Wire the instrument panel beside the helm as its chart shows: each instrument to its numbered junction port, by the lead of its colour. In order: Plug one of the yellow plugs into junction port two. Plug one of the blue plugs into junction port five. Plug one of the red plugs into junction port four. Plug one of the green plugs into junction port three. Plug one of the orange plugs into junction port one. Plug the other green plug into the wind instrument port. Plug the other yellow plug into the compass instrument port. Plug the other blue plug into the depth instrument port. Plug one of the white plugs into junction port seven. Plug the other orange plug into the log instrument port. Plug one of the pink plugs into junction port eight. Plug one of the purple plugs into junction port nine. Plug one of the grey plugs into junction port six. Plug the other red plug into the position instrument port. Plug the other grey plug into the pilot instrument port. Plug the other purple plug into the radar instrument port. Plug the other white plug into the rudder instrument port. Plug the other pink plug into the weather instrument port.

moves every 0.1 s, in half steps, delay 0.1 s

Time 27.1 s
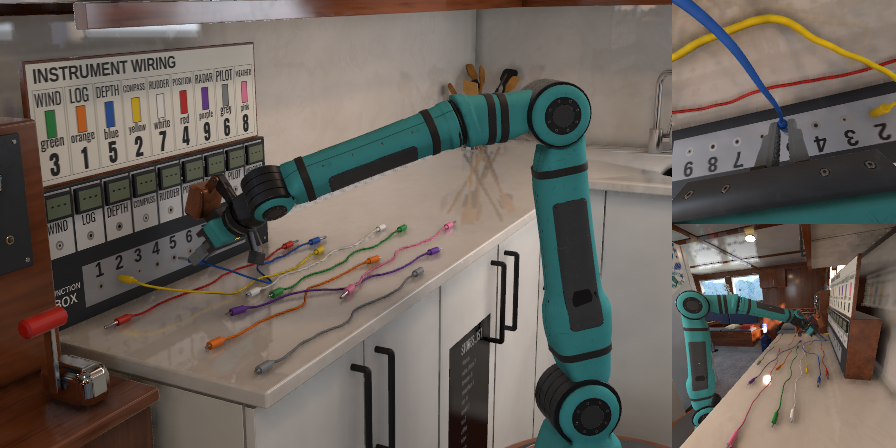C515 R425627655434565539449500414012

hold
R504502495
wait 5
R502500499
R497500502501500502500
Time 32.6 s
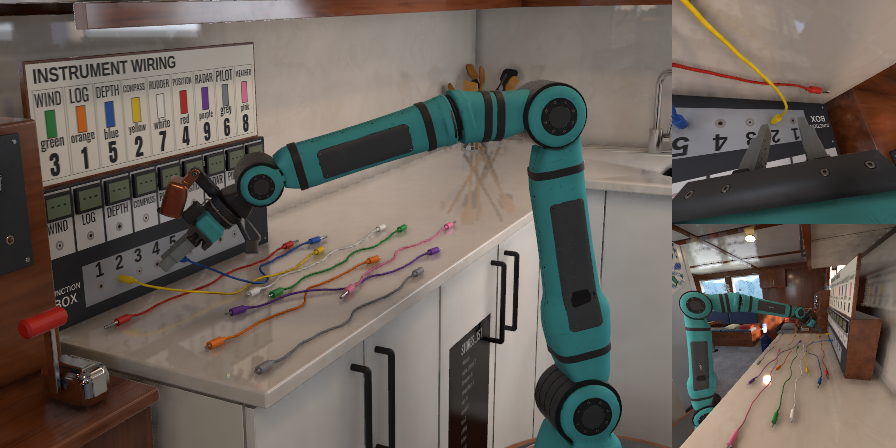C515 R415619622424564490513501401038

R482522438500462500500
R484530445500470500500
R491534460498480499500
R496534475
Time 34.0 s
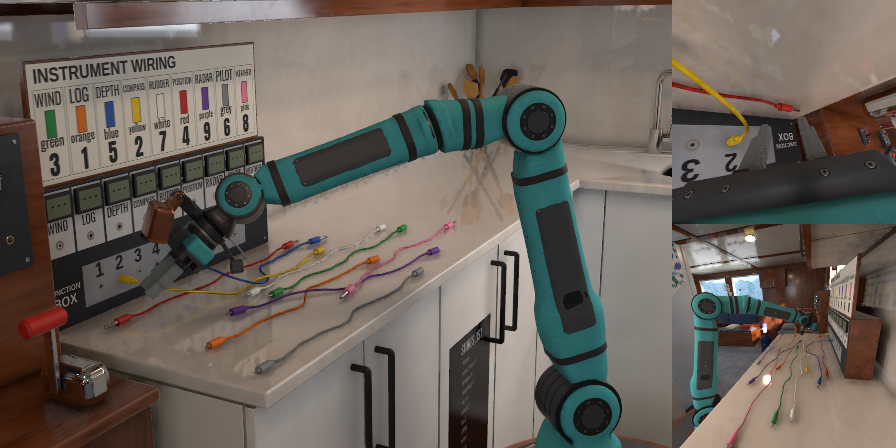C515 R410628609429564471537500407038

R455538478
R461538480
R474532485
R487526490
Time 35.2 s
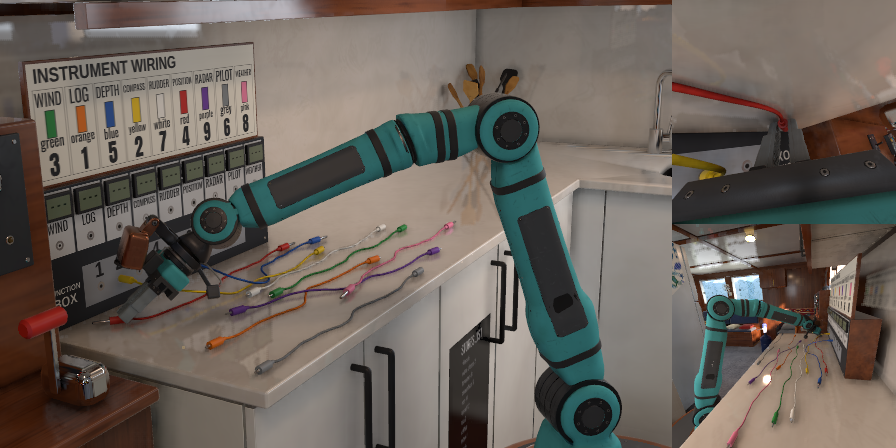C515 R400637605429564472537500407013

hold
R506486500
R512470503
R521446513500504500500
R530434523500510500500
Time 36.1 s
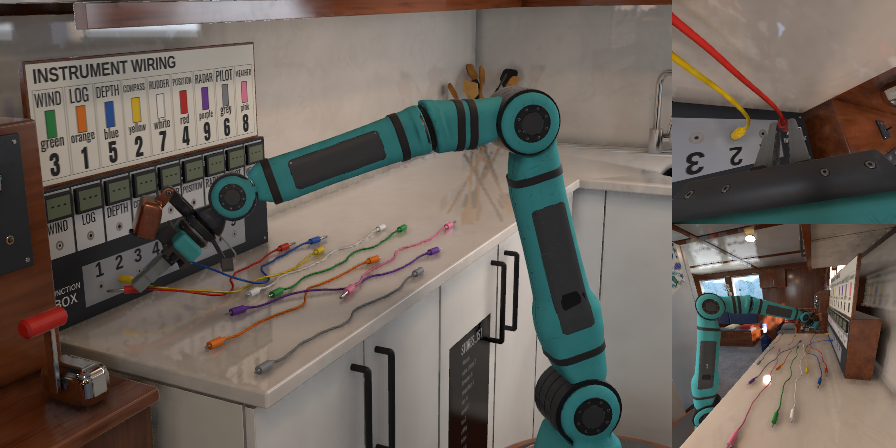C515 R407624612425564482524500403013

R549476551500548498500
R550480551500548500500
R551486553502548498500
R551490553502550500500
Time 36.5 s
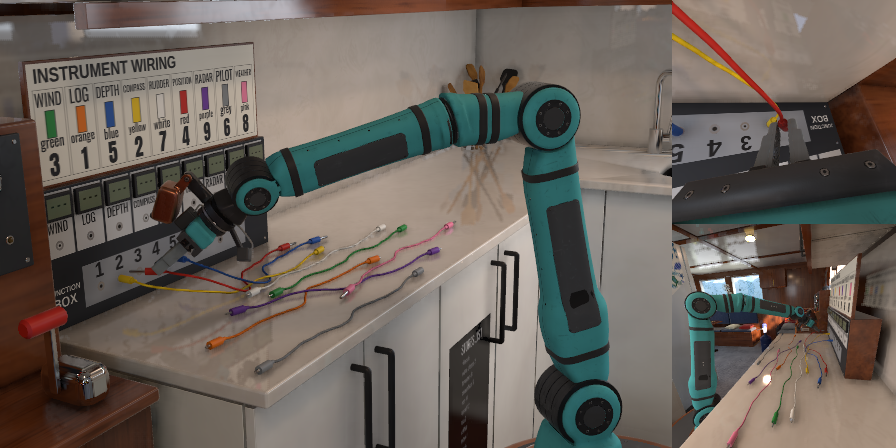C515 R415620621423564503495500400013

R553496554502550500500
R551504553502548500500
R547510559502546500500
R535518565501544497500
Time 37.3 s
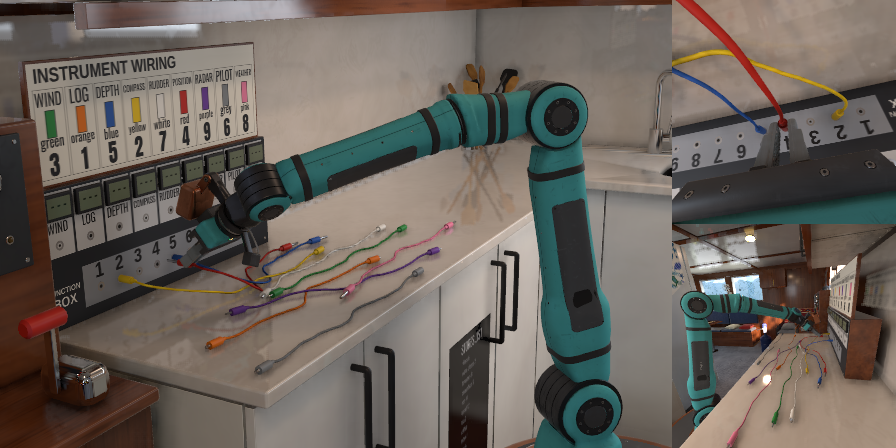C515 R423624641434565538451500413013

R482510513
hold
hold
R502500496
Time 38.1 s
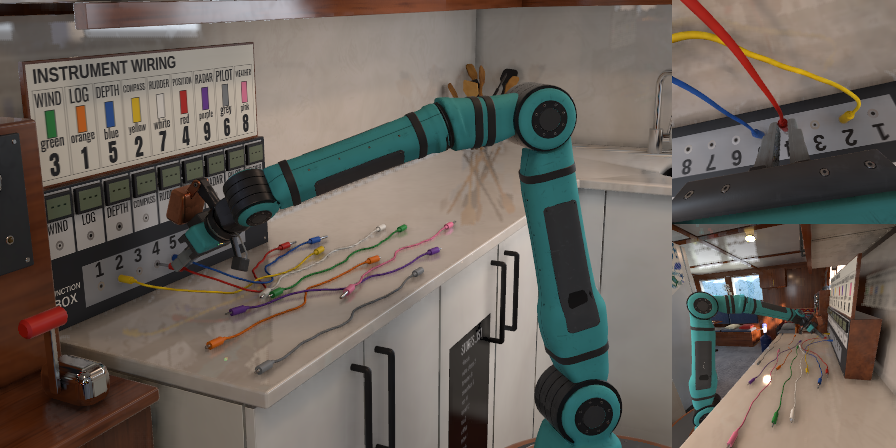C515 R419626644434565539450501413013

R502500499
R498502501499500498500
R493502504498500497500
R491502505
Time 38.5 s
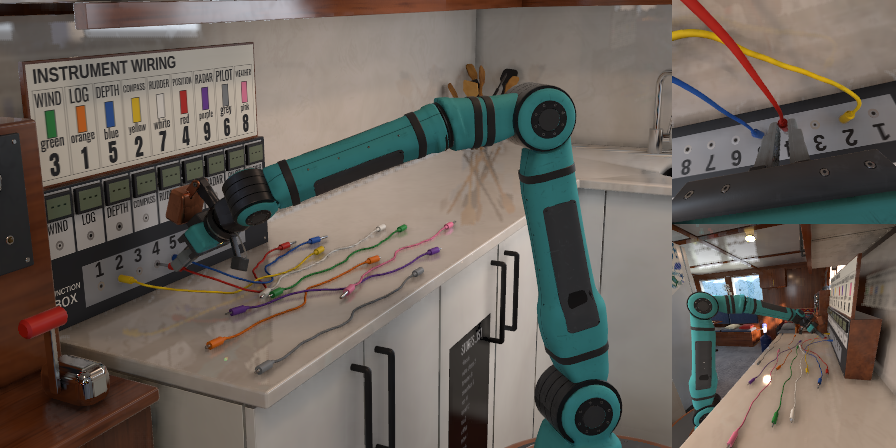C515 R419626644434565538450501413013

R492502507
R492500507
R490500506
R490500506
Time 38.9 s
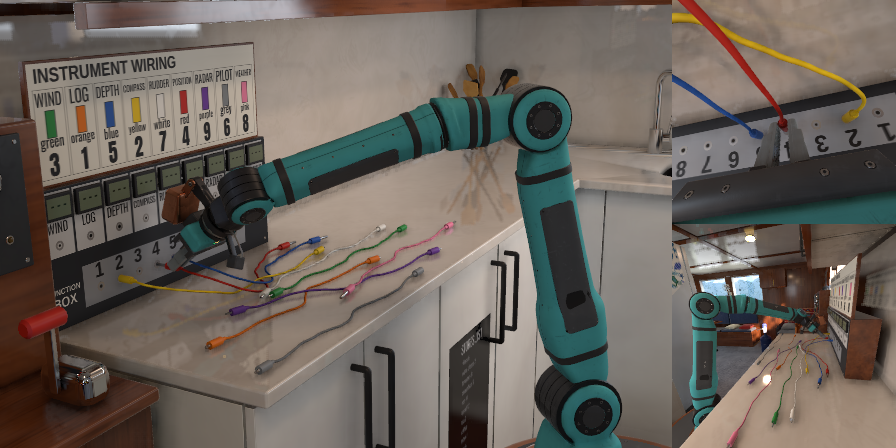C515 R416626645435566538450501413013

R491500505
R491500505
R490500506
R490500506
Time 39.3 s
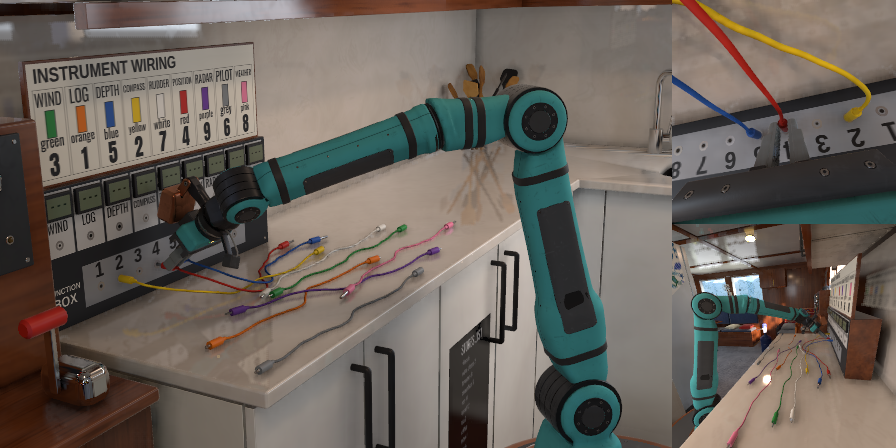C515 R414626646435566538450501413013

R490500506
R488500507
R486500508
R486500508
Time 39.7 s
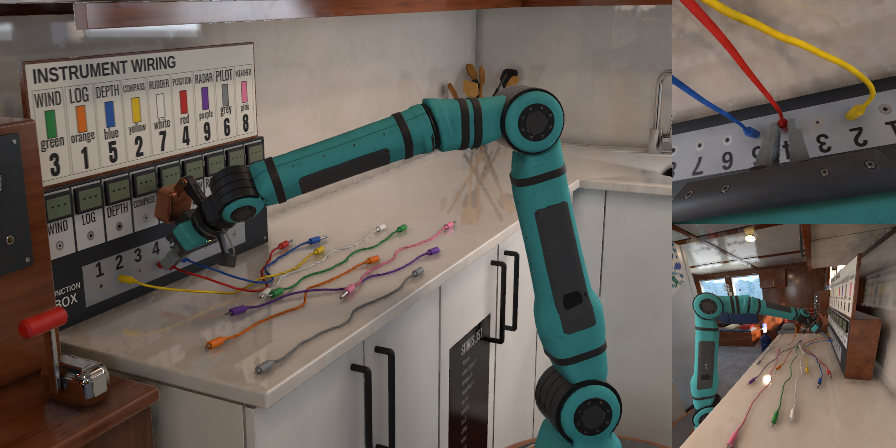C515 R413626647436567538450501413013

R488500507
hold
hold
R500500500
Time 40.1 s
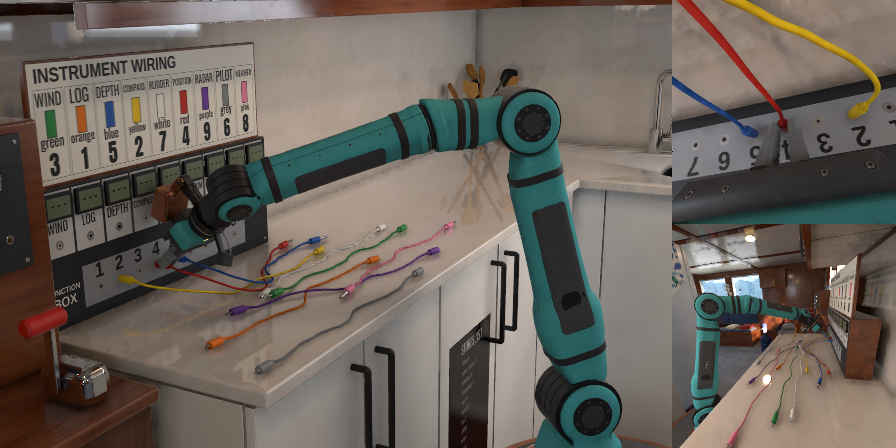C515 R411626648436567538450501413013

R503500498501500502514
R503500498501500502510
hold
hold
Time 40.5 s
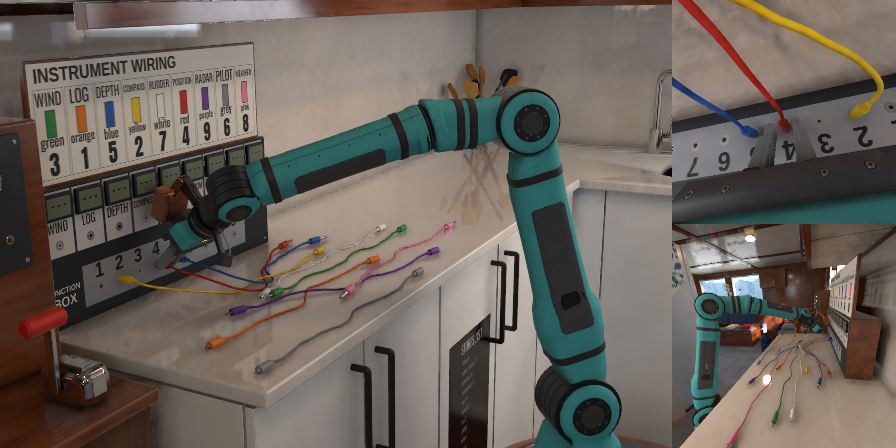C515 R411626649436566538450501413023

hold
hold
hold
R514490492
R527482487
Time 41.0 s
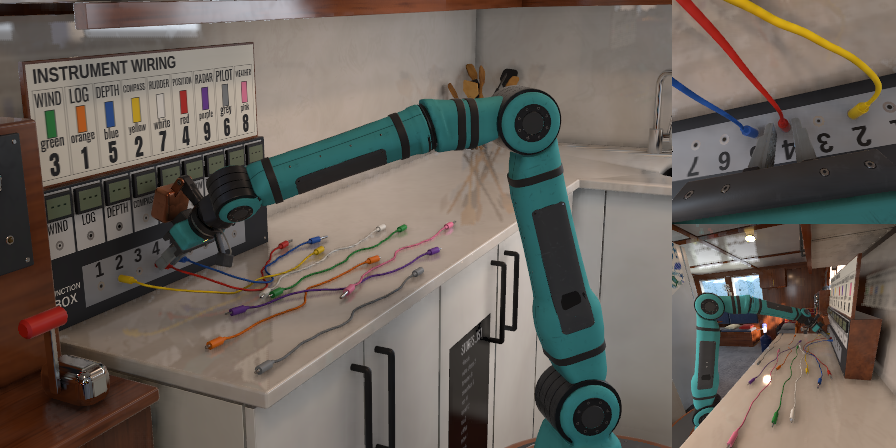C515 R411626648435566538450501413023

R548470479500498500500
R562466476500492500500
R570468478501480502500
R569478484500466500500
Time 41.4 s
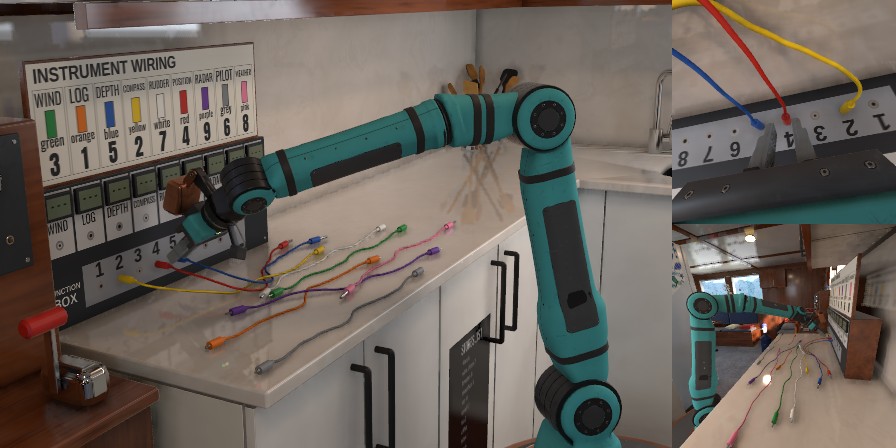C515 R419621645434566536452501412023

R562488490498458501500
R555494495498454501500
R552500496501452502500
R551504498500452500500
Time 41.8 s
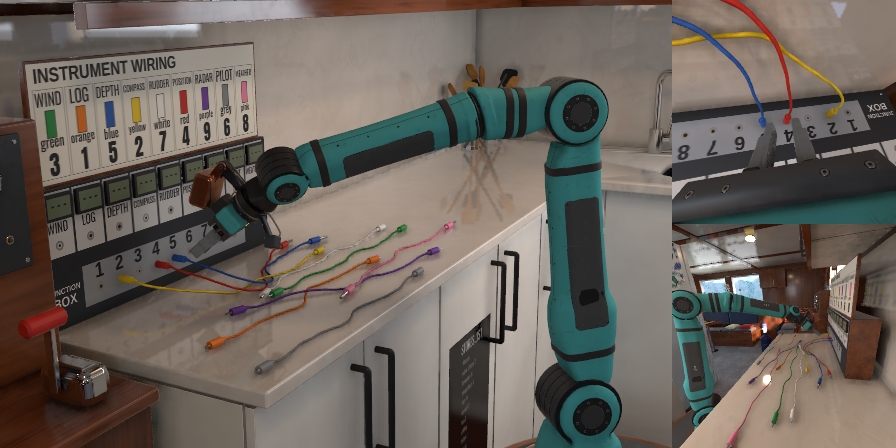C515 R430619644427566519476500403023

R551508497500454500500
R548508500498454500500
R546508501500454502500
R546508500500454502500
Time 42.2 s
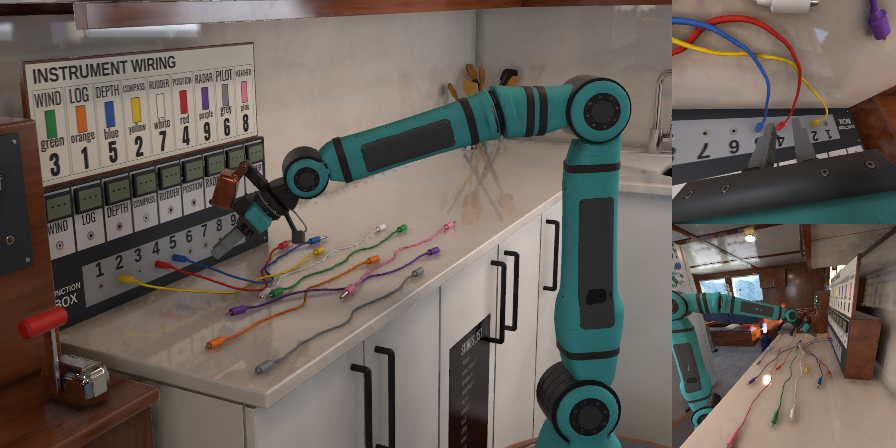C515 R438620644424565497504500400023

R548508499500454500500
R551508499500454500500
R549508500500452500500
R548508499499452502500
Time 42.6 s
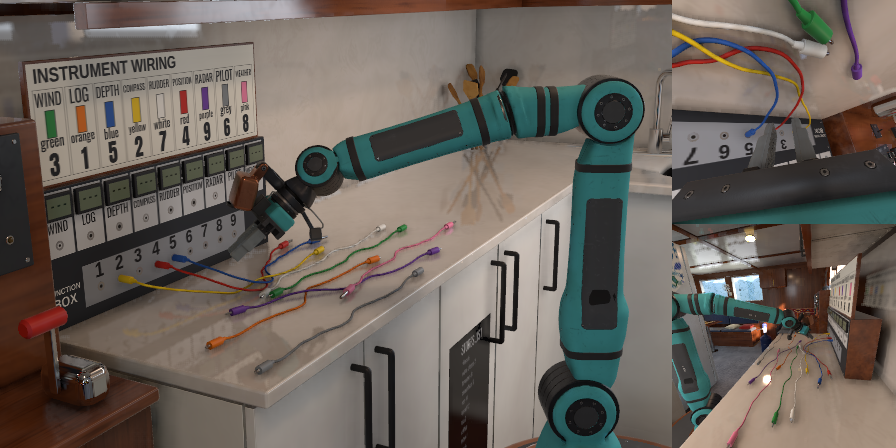C515 R446622645428565477531501405023

R549508499499452502500
R550508501497452501500
R551506502500452500500
R550508503500452500500
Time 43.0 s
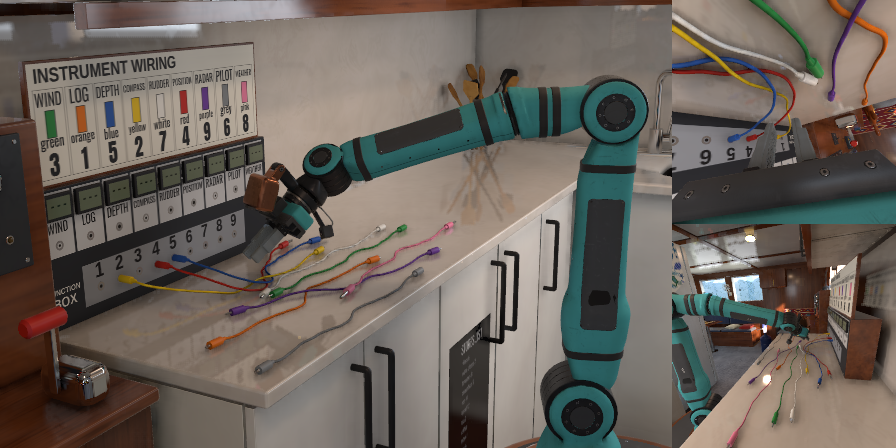C515 R454623645436564457556501417023

R550510502500452500500
R551510502498454499500
R554512502500458497500
R556510503500464497500
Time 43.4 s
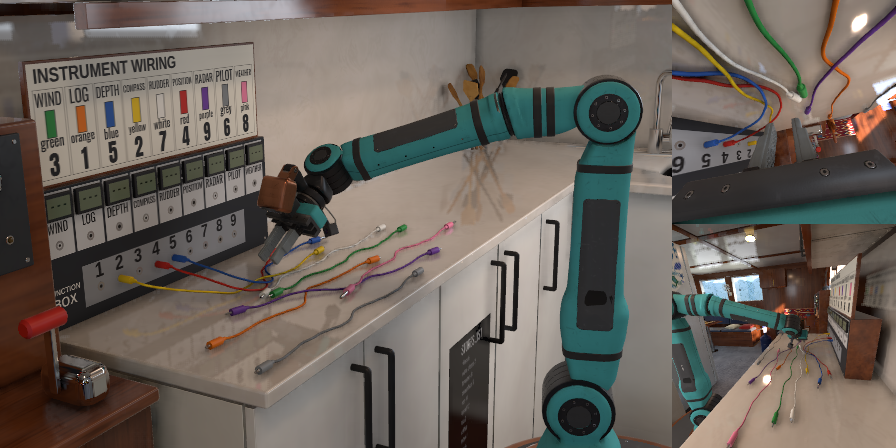C515 R463625646450563441577501436023

R554512504500474497500
R547510504499484498500
R533508503
hold
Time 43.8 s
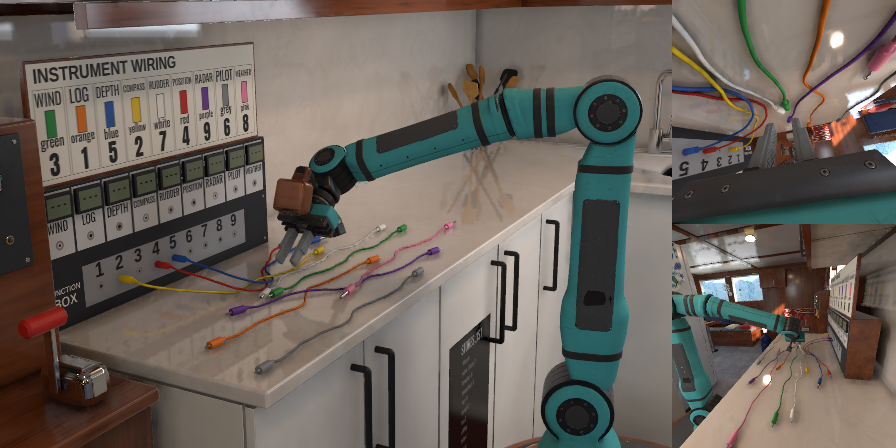C515 R471627647460563434585500448023

hold
R503500498502500499500
hold
hold
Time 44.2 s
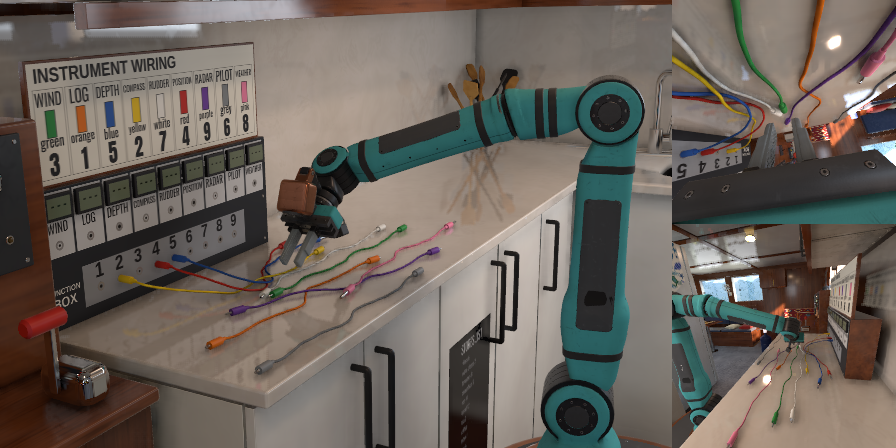C515 R472627647460564434586500448023

R498506492500504500493
R492514486500508500500
R488524479500516500500
R487530480500522500500
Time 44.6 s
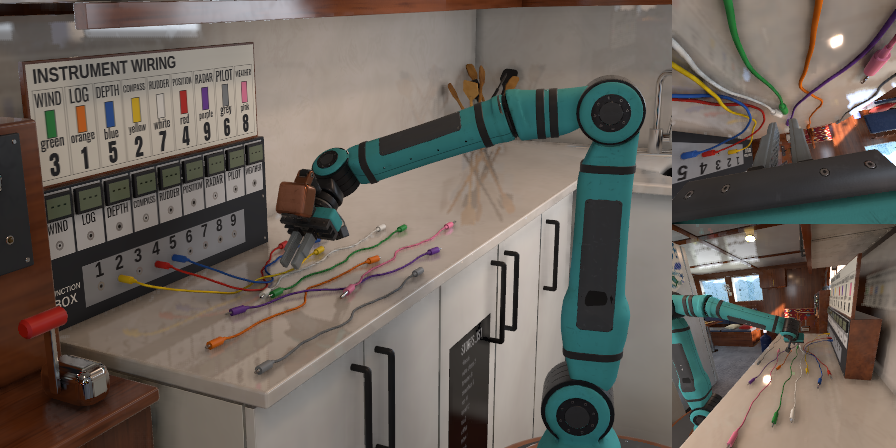C515 R471628646459564435584500446016

R487536480502526499500
R488538484503524500500
R492536486
R495530491
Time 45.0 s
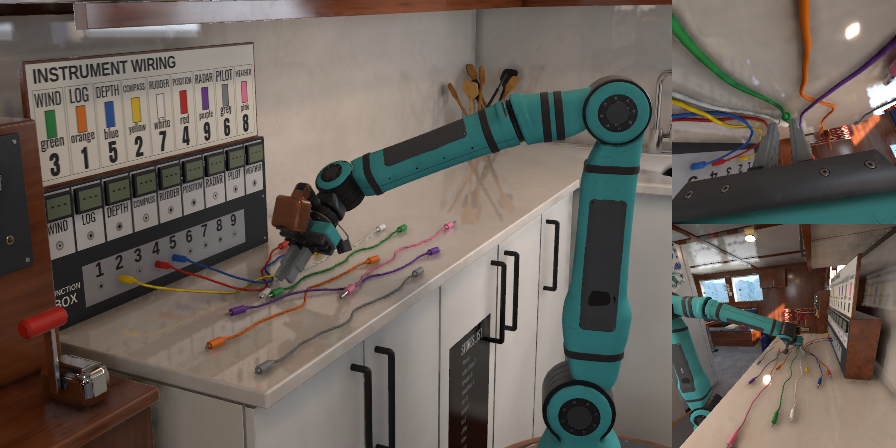C515 R469635643450565442576500435016

R499520496500502500500
hold
hold
R503498497500500500484
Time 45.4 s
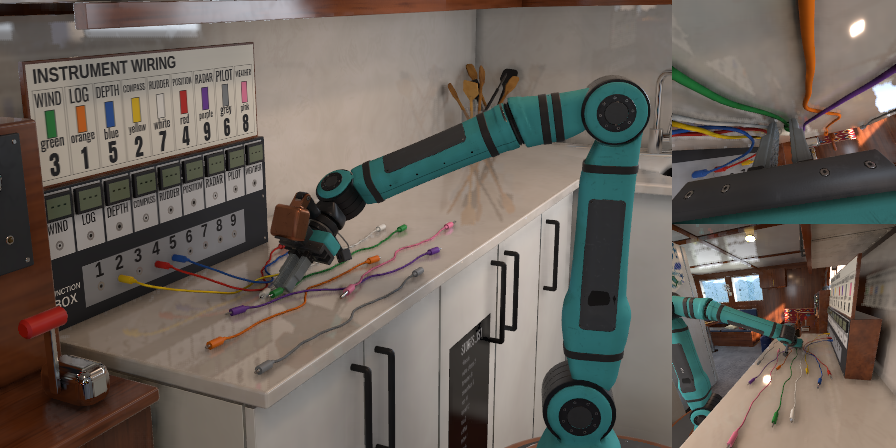C515 R468638642449565443575500433016

hold
hold
hold
hold
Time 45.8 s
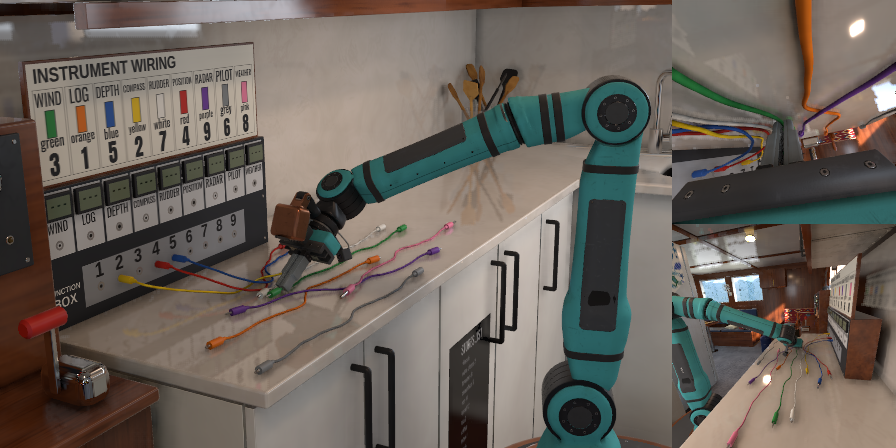C515 R468638642449565443575500433003

hold
R508500506
R515498514
R520498520
R522496518500500500520
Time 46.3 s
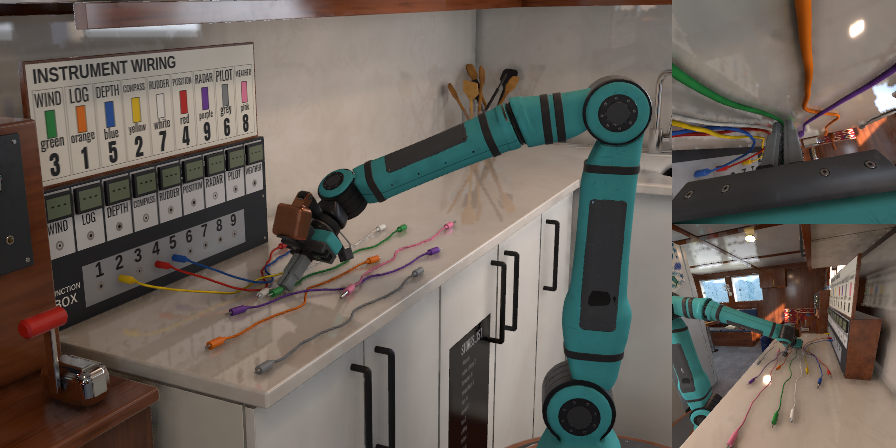C515 R469638644449564443575500433003

hold
R510498505
R503500500
R501498499
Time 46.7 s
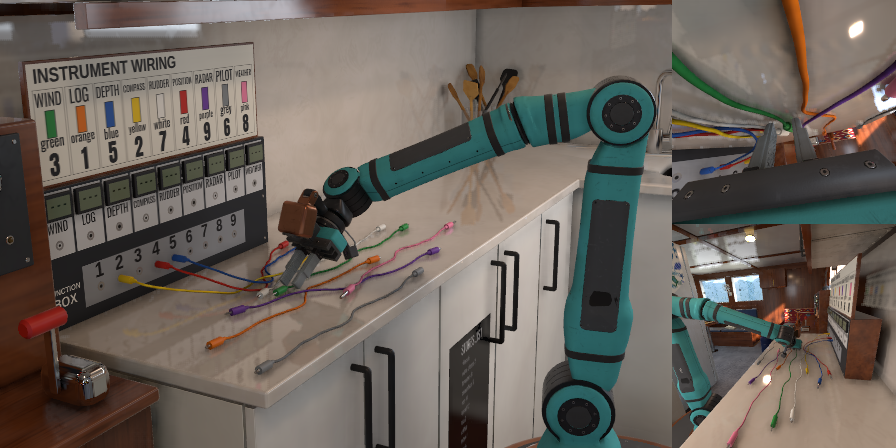C515 R472637646449564443575500433023

R501488499
R503476497
R503464497
R501458499
R501460499
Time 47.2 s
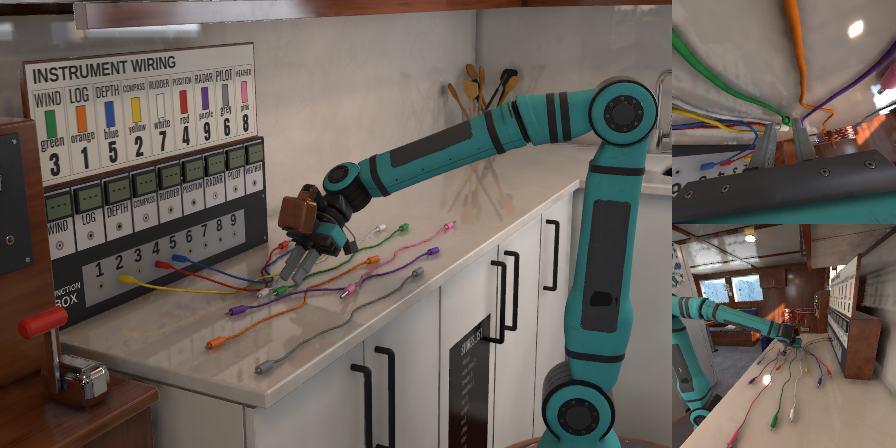C515 R472634646449564443575500433023

R501468499
R501480499
R501490499
hold
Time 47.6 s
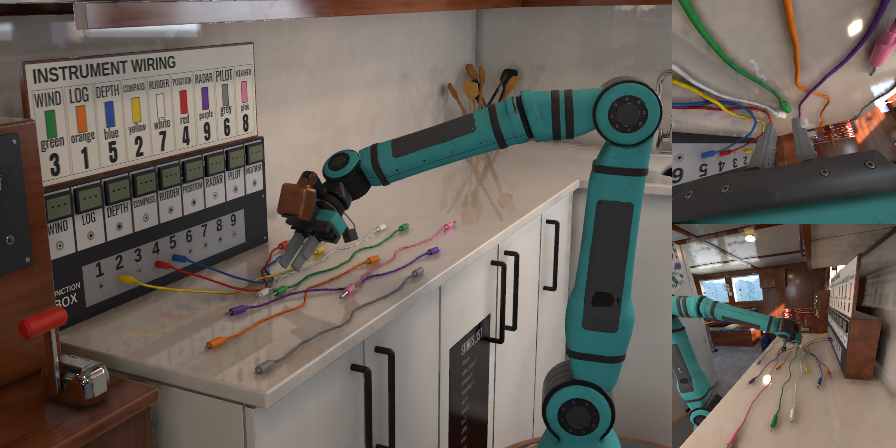C515 R471628646449565443575500433023

hold
R503500497
R502500496
R498504489501496501500
R492510483501490501500
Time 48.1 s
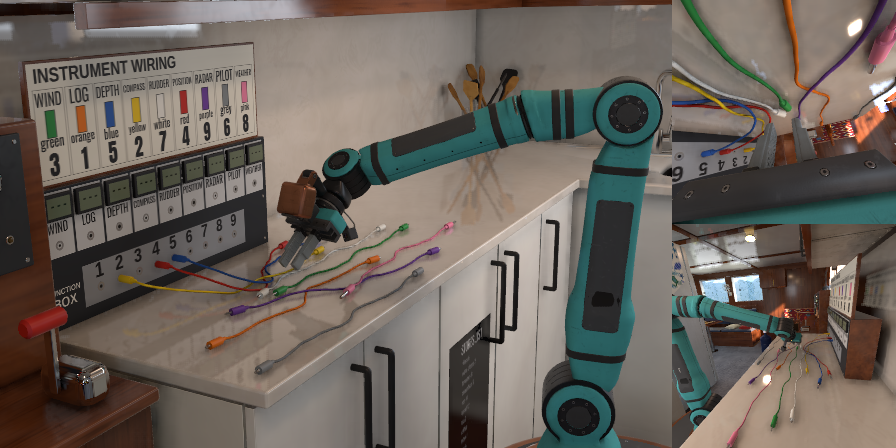C515 R471628646449565443575500433023

R489518475500482500500
R488526474500476500500
R489532473498474501500
R490536477498476501500
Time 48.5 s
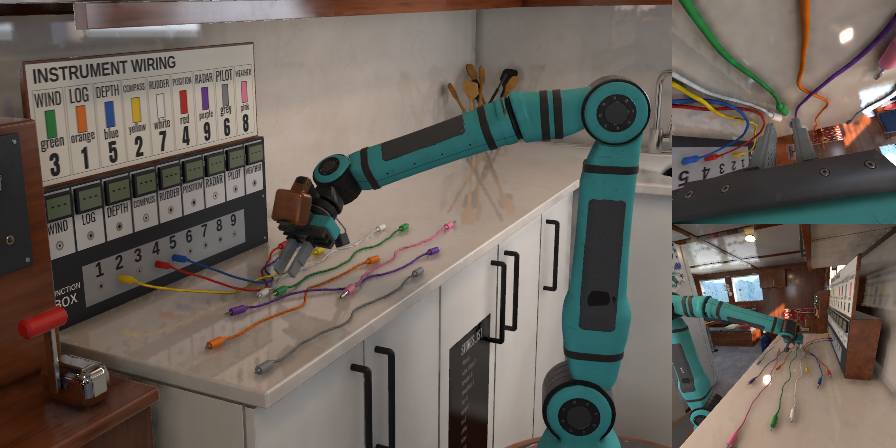C515 R469631642455565438581501442023

R493534483498484501500
R498530489500492500500
R500520493
hold
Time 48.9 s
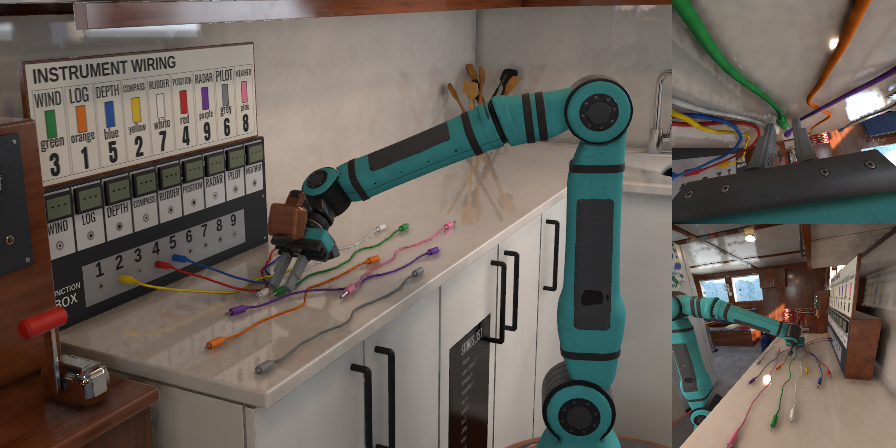C515 R468637639461564434586501450023

hold
R502500499500500500477
hold
hold
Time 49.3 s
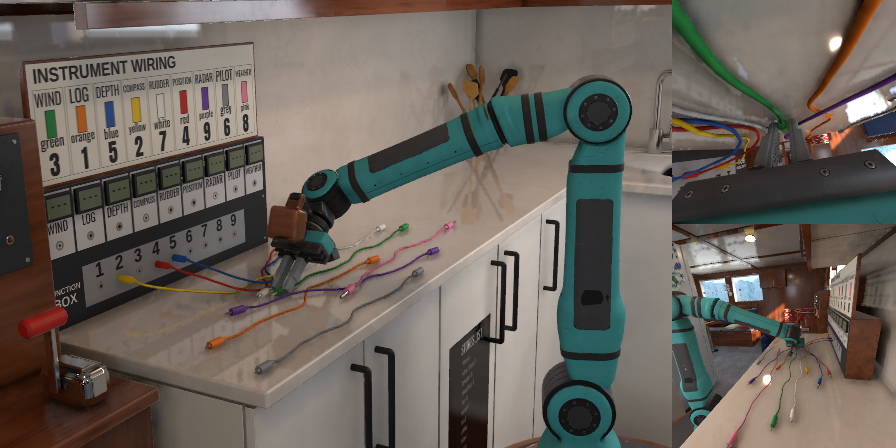C515 R468638639461564434586501450013

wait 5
R502498499
hold
hold
R501484502
R498470501
R487450501500504500500
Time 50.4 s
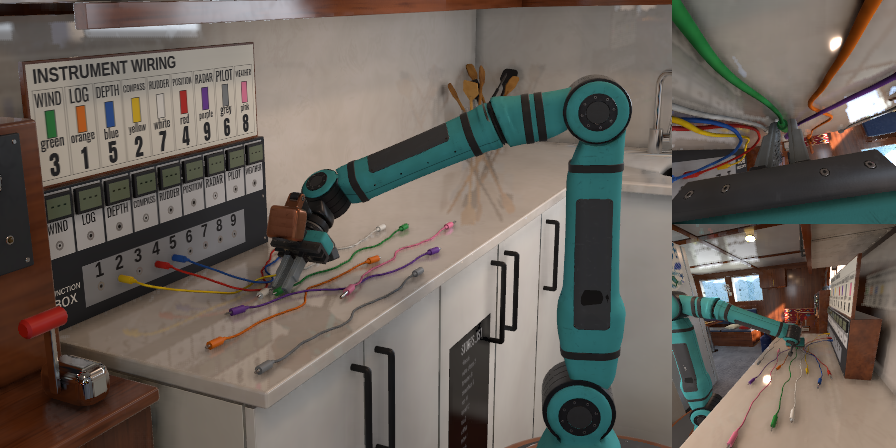C515 R467638639461564434586500450012

R472442496500510500500
R458448492500522500500
R450458488500532500500
R450472485500542500500
